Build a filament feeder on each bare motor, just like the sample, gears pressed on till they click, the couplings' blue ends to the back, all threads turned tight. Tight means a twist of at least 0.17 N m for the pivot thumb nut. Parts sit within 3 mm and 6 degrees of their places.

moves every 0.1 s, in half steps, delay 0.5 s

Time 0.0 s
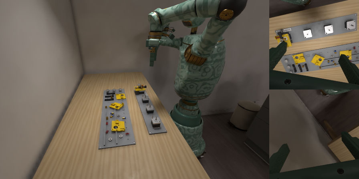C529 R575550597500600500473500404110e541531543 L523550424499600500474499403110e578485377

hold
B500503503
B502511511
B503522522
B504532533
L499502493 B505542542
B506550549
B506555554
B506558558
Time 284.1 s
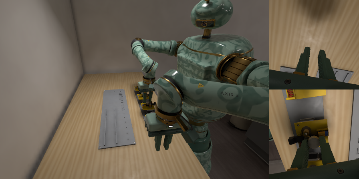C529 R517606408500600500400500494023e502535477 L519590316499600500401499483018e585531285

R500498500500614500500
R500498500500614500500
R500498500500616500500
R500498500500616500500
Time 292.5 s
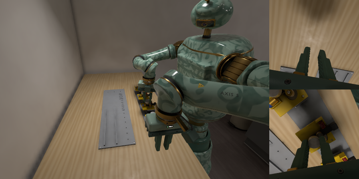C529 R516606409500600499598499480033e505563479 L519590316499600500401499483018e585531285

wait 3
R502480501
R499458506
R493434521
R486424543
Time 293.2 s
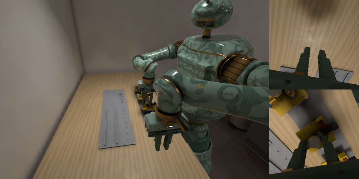C529 R516606409501600499598499480033e505563479 L519590316499600500401499483018e585531285

R478442572
R472470596
R465488613
R463496616
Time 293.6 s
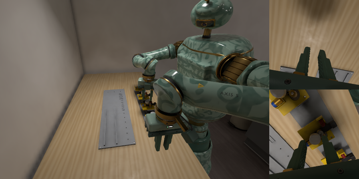C529 R516599410500600499598500480033e504558480 L519590316499600500401499483018e585531285

R464500619
R464500619
R463500621
R463502621
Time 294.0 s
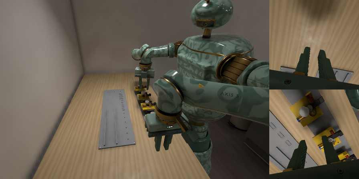C529 R510590428500600499598500480033e505552498 L519590316499600500401499483018e585531285

R462502618
R462500618
R462498618
R463500616
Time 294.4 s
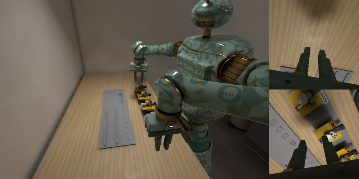C529 R503590453500600499598500480033e515550522 L519590316499600500401499483018e585531285

R466500611
R471500598
R478498572
R485500544
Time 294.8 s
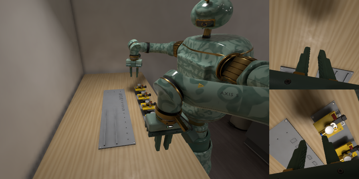C529 R495590477500600499598499480033e529547540 L519590316499600500401499483018e585531285

R494500520
R499500506
hold
hold
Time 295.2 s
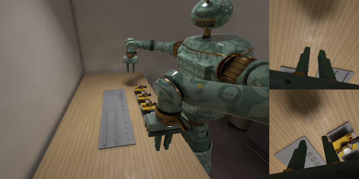C529 R489590497500600499598499480033e540544548 L519590316499600500401499483018e585531285

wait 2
R501500498
hold
R501500498
hold
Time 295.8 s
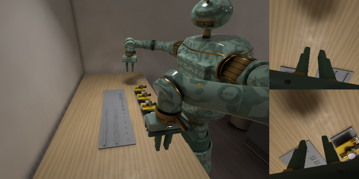C529 R488590500500600499598500480033e541544548 L519590316499600500401499483018e585531285

hold
hold
hold
hold
hold
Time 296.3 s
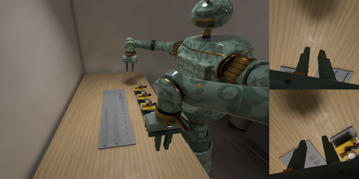C529 R488590500500600499598500480033e540544548 L519590316499600500401499483018e585531285

hold
hold
hold
hold
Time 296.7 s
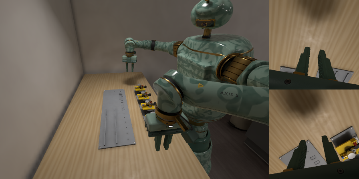C529 R488590500500600499598500480033e540544548 L519590316499600500401499483018e585531285

done
